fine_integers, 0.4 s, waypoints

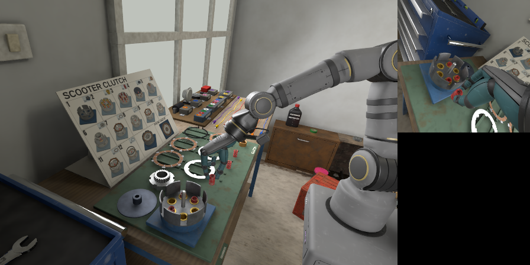R 443 176 924, -9 15 -98, 87 49 0, 4, tips 13 27 105, 13 50 106, 6 36 55. Base. Camera 303 620 1279, 35 -82 -45, -90 -42 7
44325,17559,92427,-15109,-25747,-1326,371,1279,2669,10474,1302,4953,10624,560,3646,5472,0,0,0

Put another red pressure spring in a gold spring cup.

46627,27423,92475,-15162,-25863,-1505,0,1367,3582,10211,1422,4011,10338,553,3641,5453,-2,7,-3
